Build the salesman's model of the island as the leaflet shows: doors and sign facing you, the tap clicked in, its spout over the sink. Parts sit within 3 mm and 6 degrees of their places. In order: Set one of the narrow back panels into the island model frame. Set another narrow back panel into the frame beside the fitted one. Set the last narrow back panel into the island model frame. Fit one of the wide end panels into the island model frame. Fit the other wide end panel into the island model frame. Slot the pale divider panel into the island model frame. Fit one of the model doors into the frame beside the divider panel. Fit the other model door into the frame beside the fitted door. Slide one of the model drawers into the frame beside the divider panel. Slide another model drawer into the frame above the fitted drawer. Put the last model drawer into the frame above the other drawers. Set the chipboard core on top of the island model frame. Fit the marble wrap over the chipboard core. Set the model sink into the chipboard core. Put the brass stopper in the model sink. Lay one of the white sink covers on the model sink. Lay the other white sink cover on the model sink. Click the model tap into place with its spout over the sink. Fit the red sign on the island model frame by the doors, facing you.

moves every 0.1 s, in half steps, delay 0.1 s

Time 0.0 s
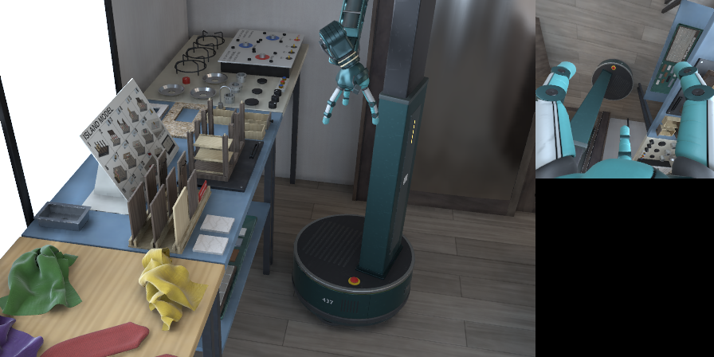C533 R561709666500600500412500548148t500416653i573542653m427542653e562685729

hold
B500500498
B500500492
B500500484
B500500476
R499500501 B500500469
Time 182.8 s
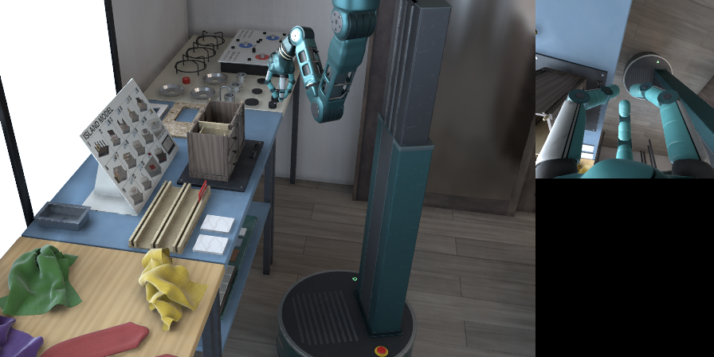C533 R510736754499600501589501455019t500482652i516509653m485509652e548721699

B549496420
B548496422
B546496427
B542496432
B538497439
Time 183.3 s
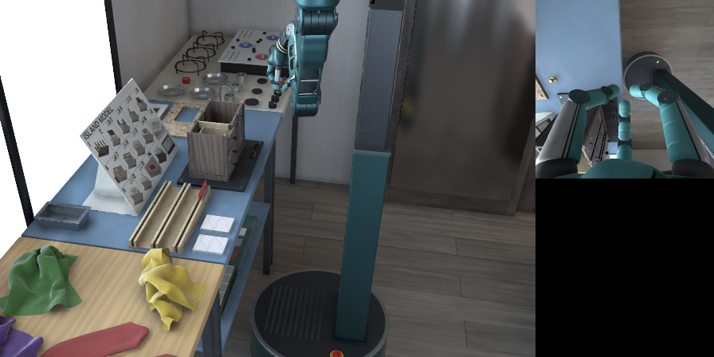C533 R510736771499600501573501431019t500482652i516509653m485509652e529721707

B534497448
R503500500 B529498456
R500500500 B523498465
B517499475
B510499485
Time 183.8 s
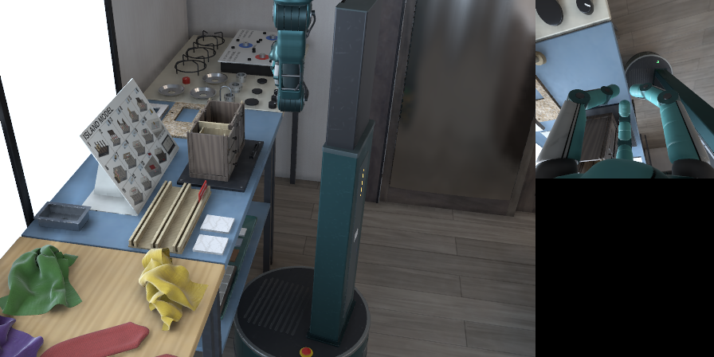C533 R512736781499600501559501419019t500482652i516509653m485509652e519721715

R501498499 B504499493
R503498497
hold
hold
hold
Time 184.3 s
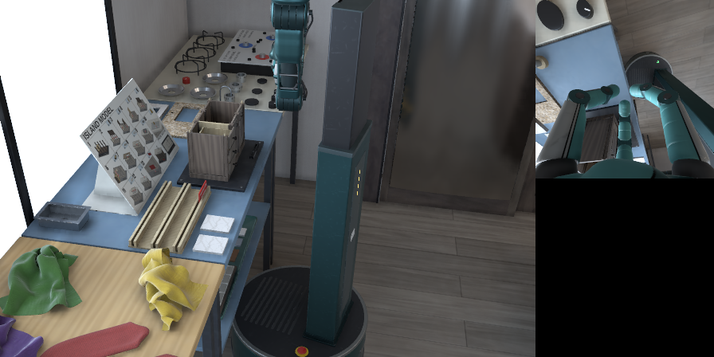C533 R512736782499600501558501418019t500482652i516509653m485509652e517721717

hold
R500504500 B500500500
R500518500e500518500
R501534499e500536500
R500546500e500544497
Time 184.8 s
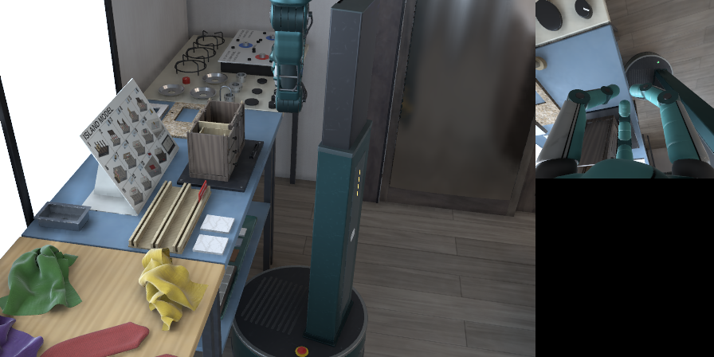C533 R512739782499600501558501418019t500482652i516509653m485509652e517722716

R499550501e500542494
R499546501e499542496
R500536500e500540503
R501522499e501534510
hold
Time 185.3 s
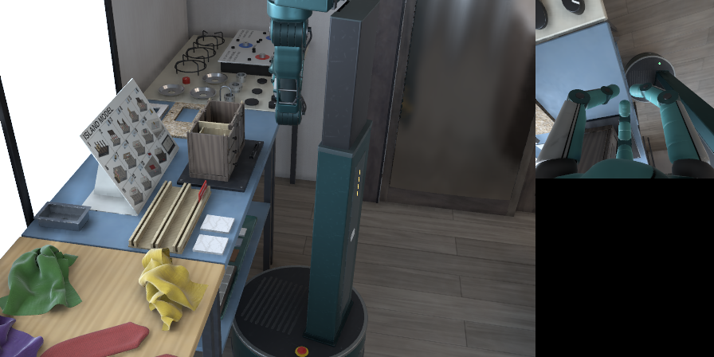C533 R512751782499600501558501418019t500482652i516509653m485509652e517734716

hold
hold
hold
hold
R476500501500490500500t500495500i505503500m495503501
R449500505500480500500t500492500i507504500m492504501
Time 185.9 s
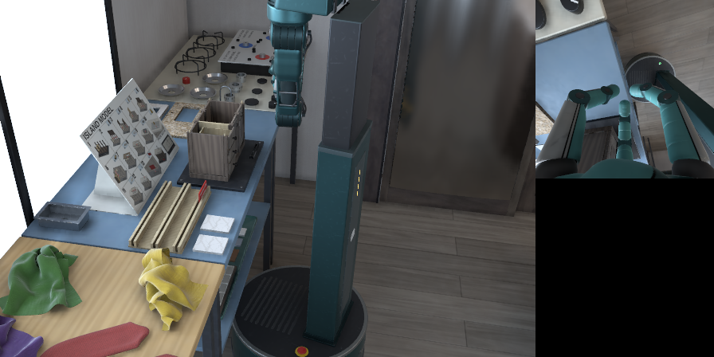C533 R512751782499600501558501418019t500482652i516509653m485509652e517736717

R425500510500472500500
R409502511500466500500
R402504509500464500500
R402506509500462500500
R402510509500462500500
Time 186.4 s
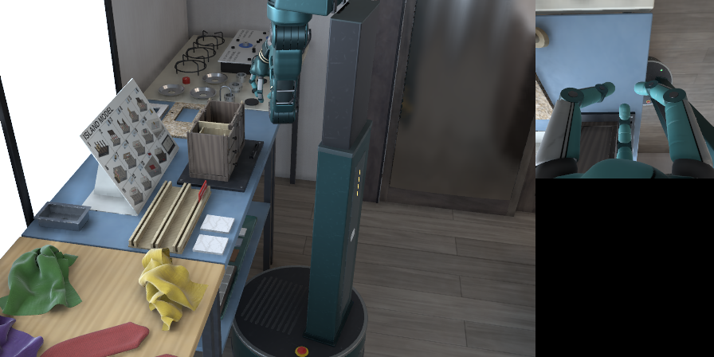C533 R492751784500600500577500437035t500474652i522513653m477513653e511735721

R405516509501462501500
R405520509500462503500
R404522511500462503500
R405524509500462500500
R405524509500462500500
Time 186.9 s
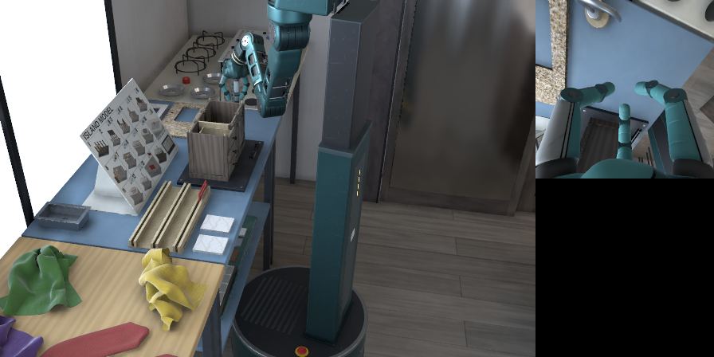C533 R465756786500600500595500468035t500474652i522513653m477513653e501731727

R405524509501464501500
R405524509500464503500
R405524509500462503500
R407524511501462501500
R407524511501462501500
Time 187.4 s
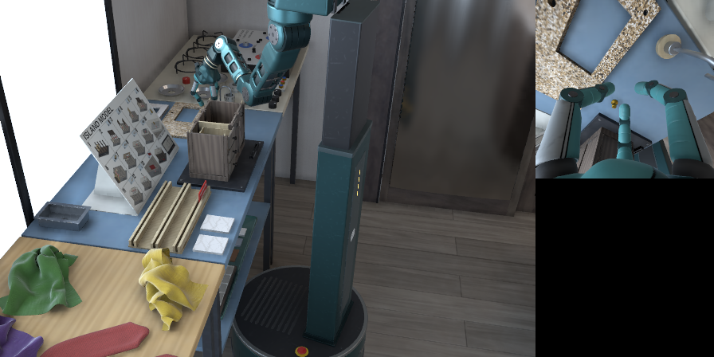C533 R437763789500600500600500507035t500474652i522513653m477513653e485720736

R411522509500466500500
R429518508500472500500
R452512505501480501500
R477506503
hold
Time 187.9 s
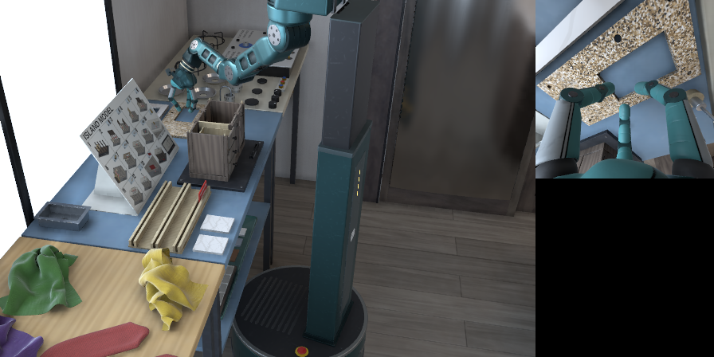C533 R417768791501600500594499533035t500474652i522513653m477513653e473707744

hold
hold
hold
hold
hold
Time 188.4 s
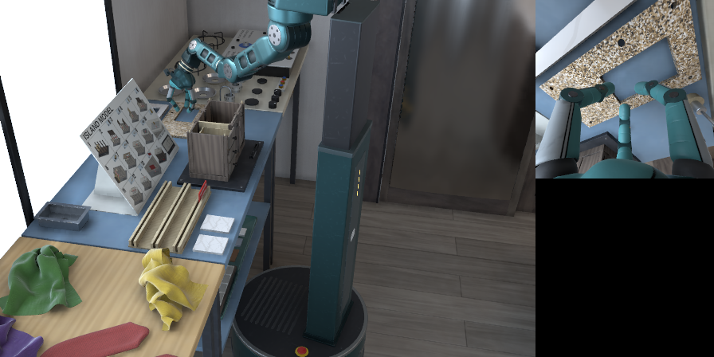C533 R417768791500600500595500533035t500474652i522513653m477513653e474707744

hold
R500514494
R499528493499498501500
R500536494
R500534500
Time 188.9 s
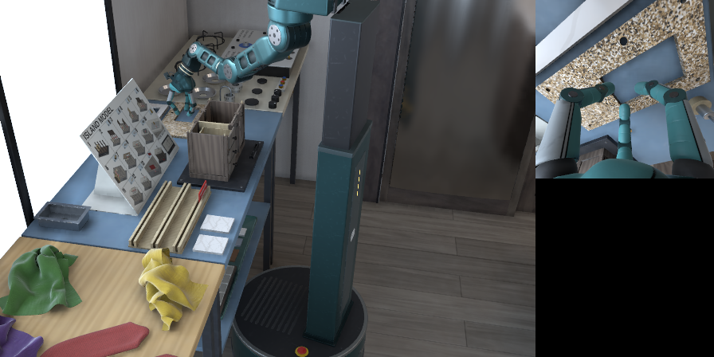C533 R417772790499600499594501533035t500474652i522513653m477513653e474708743

R500532500
R500526500t500497500i502501500m498501500
R500514500t500492500i507504500m493504500
Rt500488500i511506500m490506500
Ri511507500m488507500
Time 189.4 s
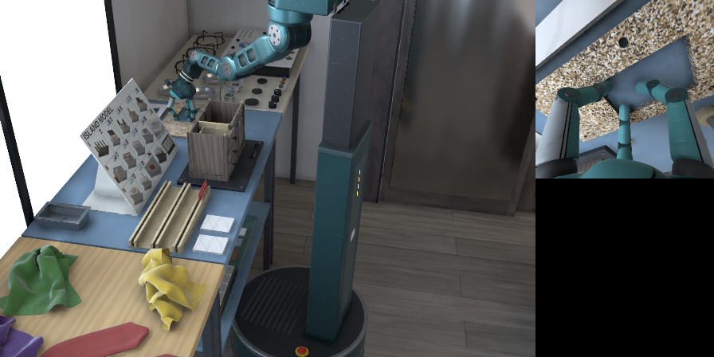C533 R417778790499600500594501533043t500469652i525515652m475514652e473706745

Ri510506500m489506500
Rt500492501i508505500m488507501
Rt500491501m487508501
Rt500490502m486508502
Rt500489502i503501501m485509503
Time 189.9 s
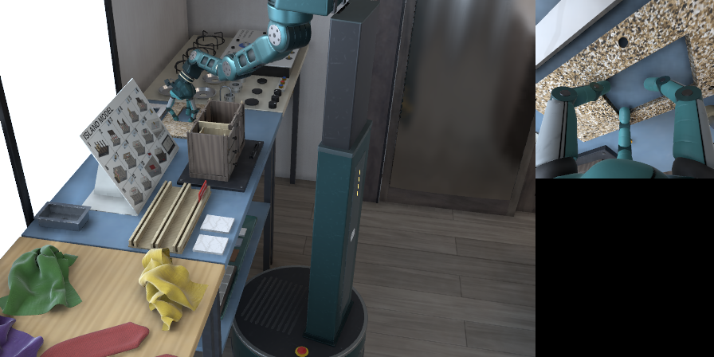C533 R418778790500600500594500533054t500467651i536521652m473516650e473706745

Rt500488502i501501501m484509503
Rt500487502i500500501m482510503
Rt500486502m481511503
Rt500485502i499499501m480512504
R500500500t500484502i498499501m479512504
R500488497t500483503m478513504
R501472493t500482503i498499500m477513504
R503460480501498501500t500481503i498499499m476514503
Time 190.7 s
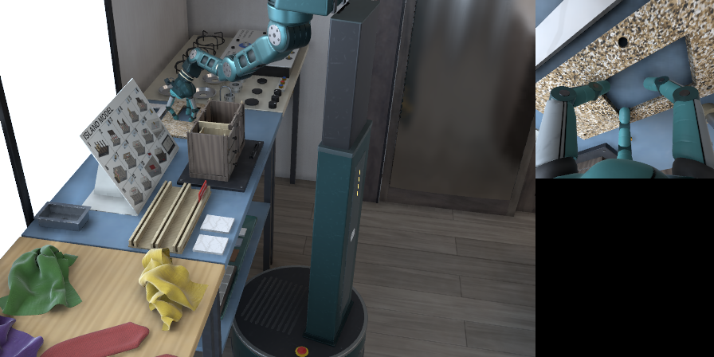C533 R418777789500600499594500533054t500467651i535520653m472516651e473706744

R507456468501496501500t500480502m475514502
R509466460500496500500t500479502m474515502
R507478465500496500500t500478502m473516502
R504490479t500477502m472516501
Rt500476502m471517501
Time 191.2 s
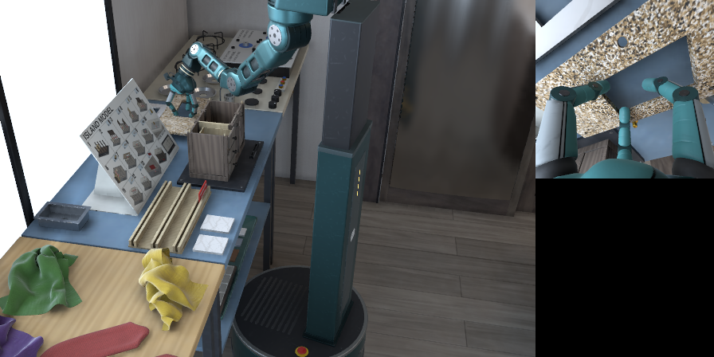C533 R419768781499600500593500537053t500466651i533519652m472516652e477716736

Rt500475502m470518501
Rt500474502m468518501
Rm467519501
R500490500t500473502m466519500e499490501
R500476500t500472502m465520500e499476501
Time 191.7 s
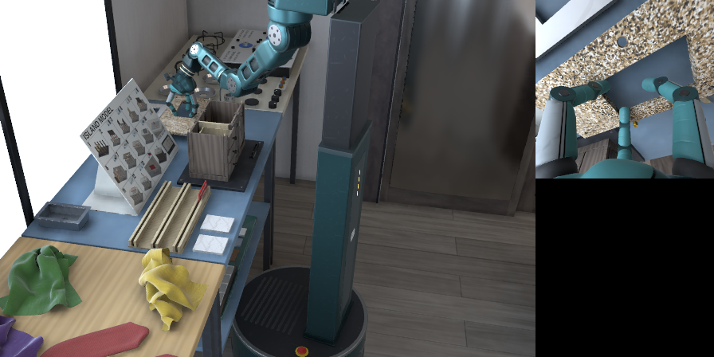C533 R419768781500600500593500537053t500466651i533519652m472516652e477716736

R500464500m464521500e499462501
R500452500t500471502m463521499e499456501
R501444499m462522499e499456501
R501446499t500470502m461522499e499456501
R500454500m460523498e499456501
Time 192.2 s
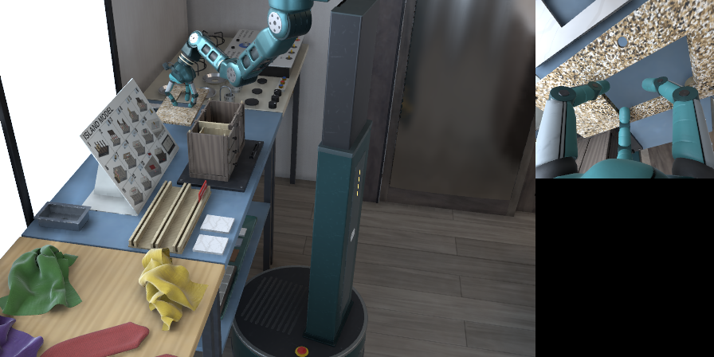C533 R419756781500600500593500537053t500466651i533519652m472516652e477707736

R500456500t500469502m459524498e499456501
R500456500m458524498e499456501
R500458500t500468501m457525497e499456501
R500456500e499456501
R500456500t500467501e499456501
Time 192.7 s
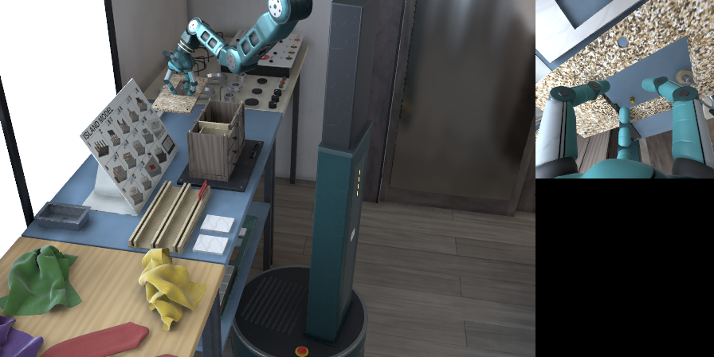C533 R419745781500600500593500537053t500466651i533519652m472516652e477695736

R501464499e500458500
R501478499t500466501e500468500
hold
Rt500465501
hold
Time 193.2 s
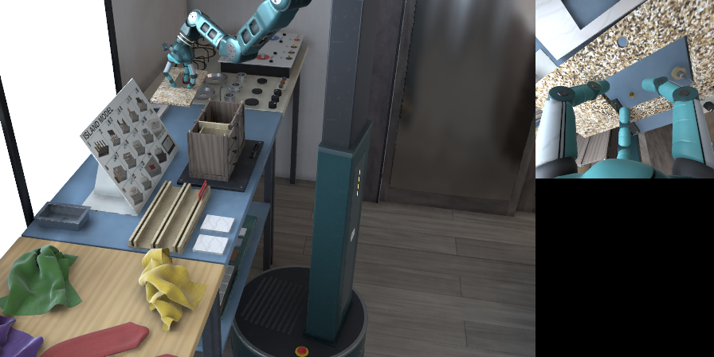C533 R420738781500600500593500537053t500466651i533519652m472516652e477686736

hold
R513486487t500464501
R527474473
R543464458
R554456447499502499500
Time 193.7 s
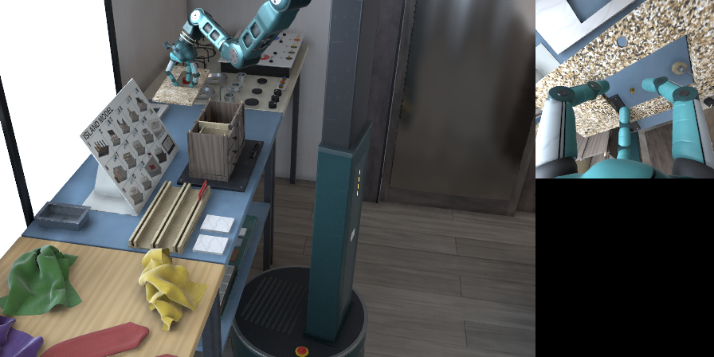C533 R423735777499600500593500537053t500466651i533519652m472516651e479690733

R561456437t500463501
R561462428
R557472418
R551480413499502499500
R547490408t500462501
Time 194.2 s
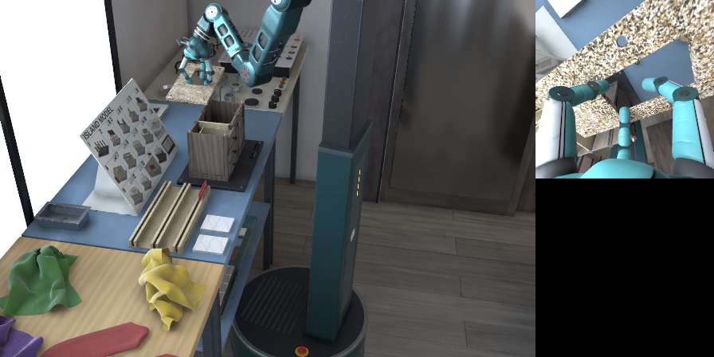C533 R439725758500600500593500536053t500466651i533519652m472516651e490701721

R543498407
R540504404
R537506404497502500500t500462501
R537506404
R537506407
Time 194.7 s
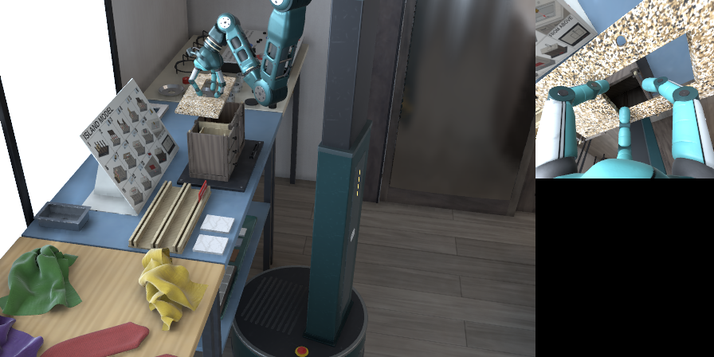C533 R450726733500600500594500534053t500465651i533519652m473516651e501709703

R534504412t500462501
R530504422499502499500
R523504441
R516502462t500462500
R507500482
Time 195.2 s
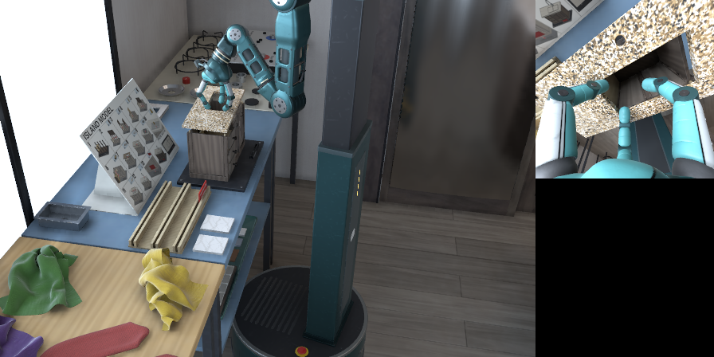C533 R459727712500600500594500533053t500465651i533519652m473516651e515711688

hold
hold
hold
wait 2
Rt500463500
hold
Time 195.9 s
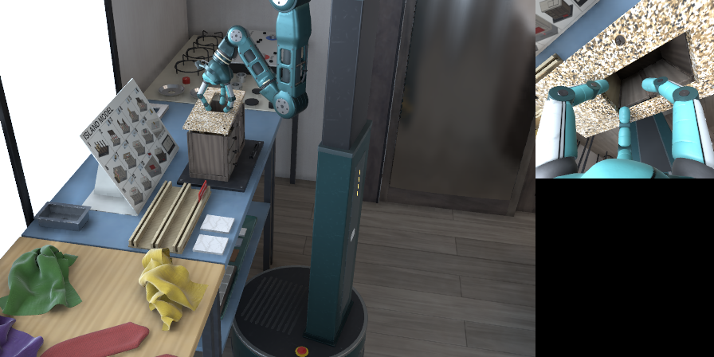C533 R459727711500600499594500533053t500465651i533519652m473516651e517711687

hold
R501502501496502499500
R503506503490504499500
R503510503492502497500
R503516500496500499500
R501518499
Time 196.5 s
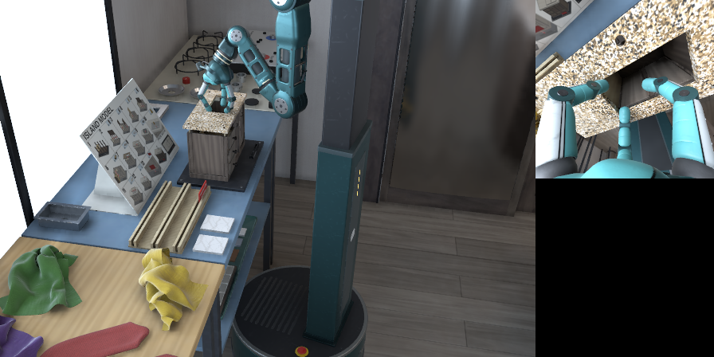C533 R460729711502600495595500532053t500465651i533519652m473516651e517711687

R501516499
R500512500
R500510500
R500506500t500464500
hold
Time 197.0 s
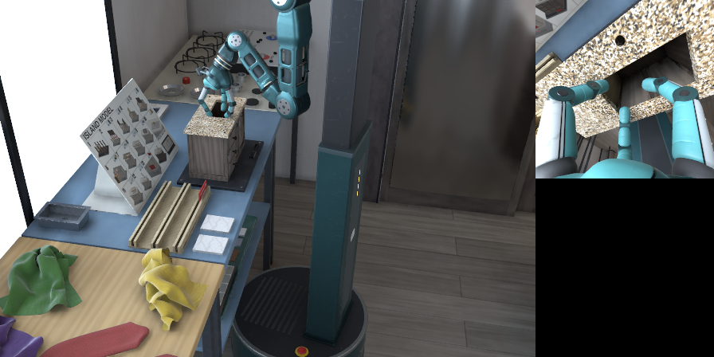C533 R460733711502600494595500532053t500465651i533519652m473516651e519711685

hold
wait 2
Rt500493503i495497500m491505504
Rt500505502i491495500m498501502
Rt500507502i491495500m501500502
Rt500504500i496498500m503498501
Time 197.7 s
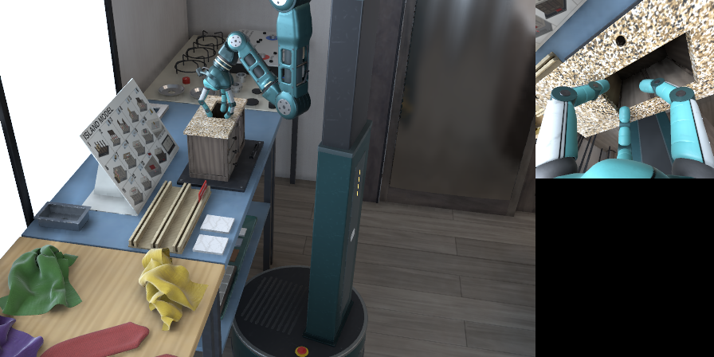C533 R460733711502600494595500532048t500467653i528516652m473516652e519711685

Rm502499500
Rt500513495i484491493m517490493
Rt500524490i472484484m528484484
Rt500501500i498499500m503498500
Rt500491504i512507506m489507505
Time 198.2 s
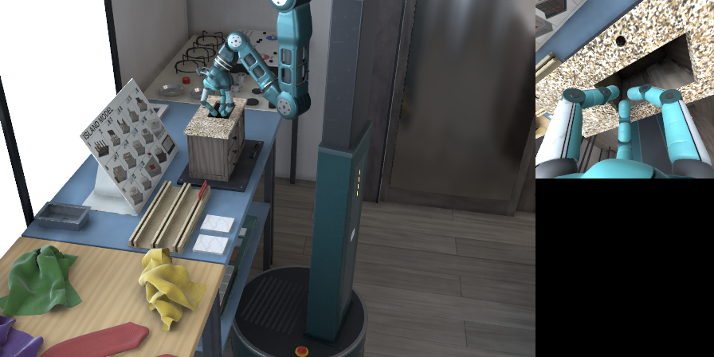C533 R460733711502600494595500532004t500486646i507504644m492504644e519711685

hold
Rm491505503
R500490500503500500500t500500501i501501501m498501501
R500470500506496500500
R500462500508492500500
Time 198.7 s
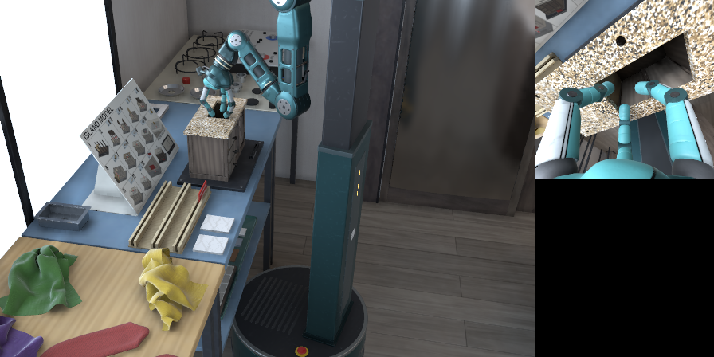C533 R460730711502600496594500533035t500474653i523513653m477513652e518711686

R500472500513488501500
R493484510516486501500
R486494525521482502500
R471500548528476503500
R459506569535468502500
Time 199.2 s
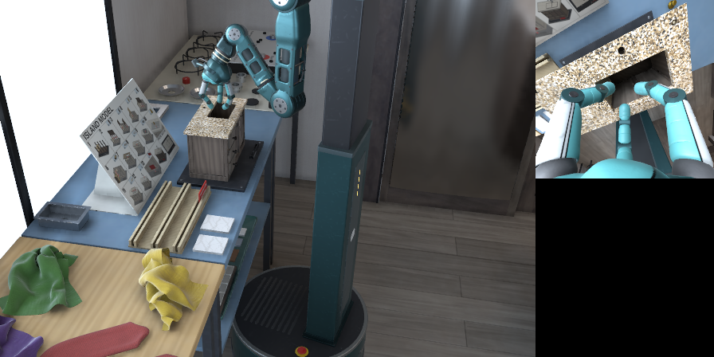C533 R457726716500599511589495545034t500474653i522513653m478513652e515711688

R447506583541462502500
R443502587544458502500
R442498586544456499500
R440494582545454497500
R437490576547452496500
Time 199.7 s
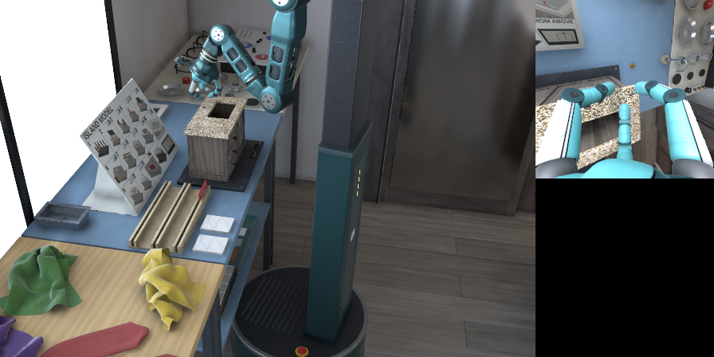C533 R442726739488588546567473569034t500474653i522513653m478513652e506710694

R436486572545450495500
R435484565544450490500
R435484559542450489500
R435482551541448487500
R436482546540448486500
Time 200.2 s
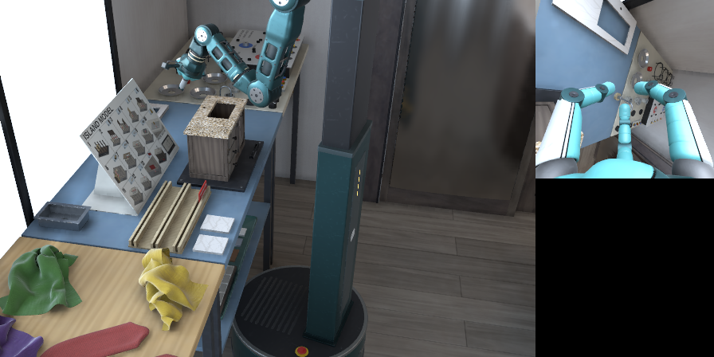C533 R424722758467566568529439574034t500474653i522513653m478513652e497708701

R436484538538448485500
R436486532537448483500
R439488527534448480500
R442490521534448478500
R445492515534446478500
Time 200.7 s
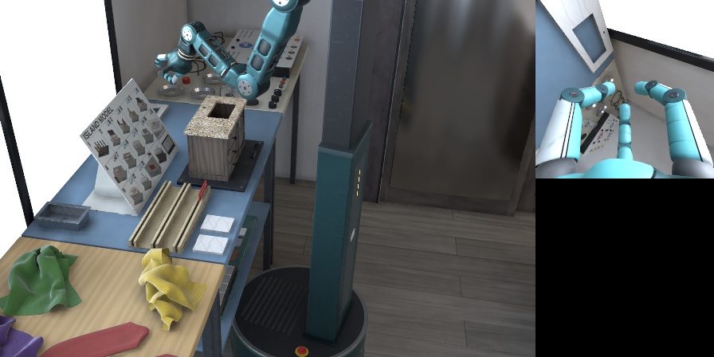C533 R406718767443550565485415551034t500474653i522513653m478513652e487704706

R449494511533446476500
R453498507530448473500
R456502504527448473500
R462506501526446472500
R469508500526446469500
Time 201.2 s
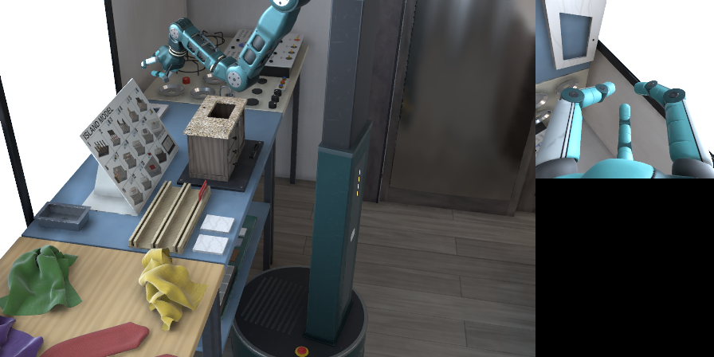C533 R392717769426549545449415509034t500474653i522513653m478513652e478700711

R473510498524448468500
R477510497520452469500
R486510497519454470500
R492510497517458472500
R496510499516462473500
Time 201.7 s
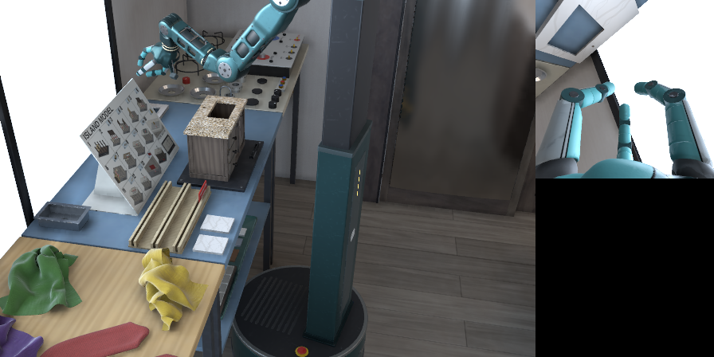C533 R386721768426564522433435464034t500474653i522513653m478513652e471694716

R499510499513464473500
R501510499511464472500
R506508500511462472500
R508508500513462470500
R511508503511462469500
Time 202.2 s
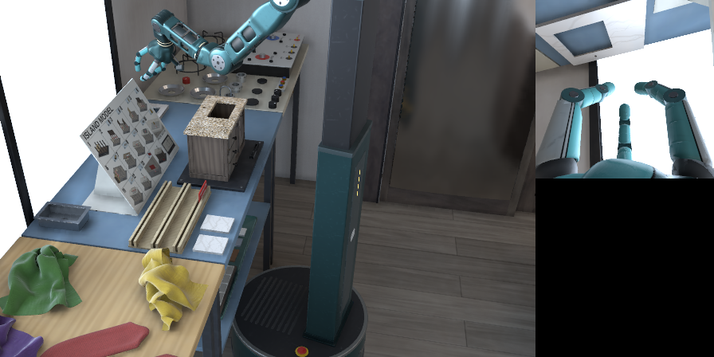C533 R387724767441580506437459434034t500474653i522513653m478513652e465689719

R513510501510464470500
R514514500510464470500
R511520494510462468500
R511530489510458462500
R511536486510456459500
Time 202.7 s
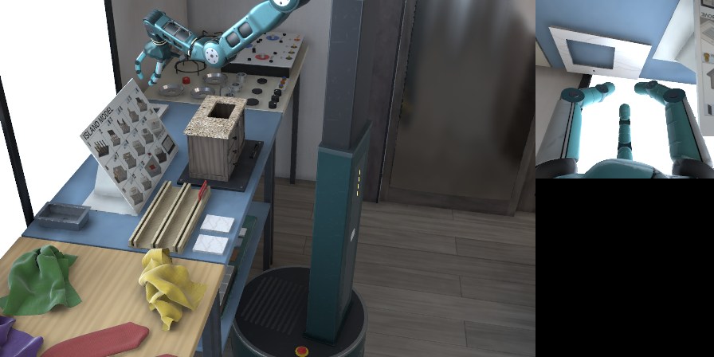C533 R391728767467594498457483412034t500474653i522513653m478513652e460684720

R513536485510454459500
R513528487509460466500
R510520490506470475500
R509512494504482484500
R503504497503492494500
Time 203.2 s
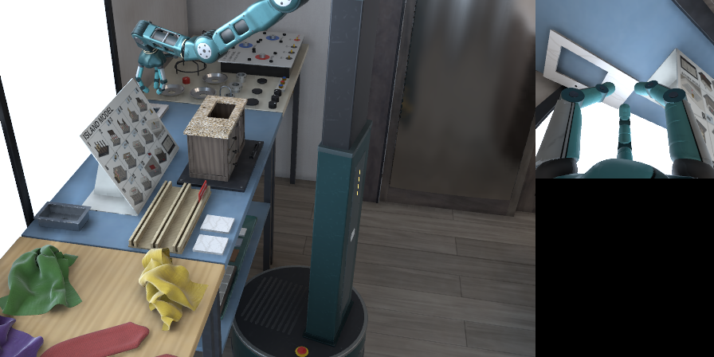C533 R395736763499600499488499401034t500474653i522513653m478513652e454678718

hold
R500500500500500500500
hold
R500500500 B504500499
B516500494
B532500488
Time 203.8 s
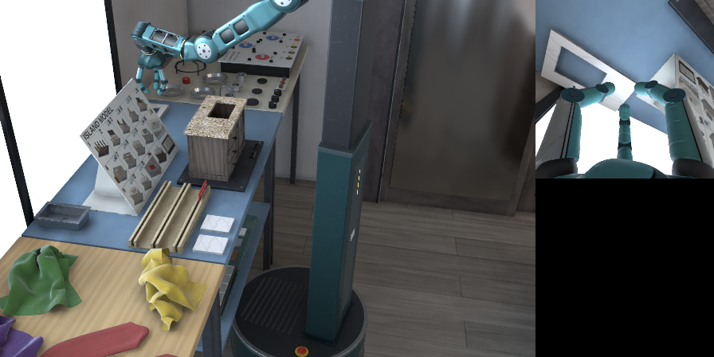C533 R395737764500600500490500401034t500474653i522513653m478513652e453678718

B545499483
B550499481
B549499482
B542499486
B529500490
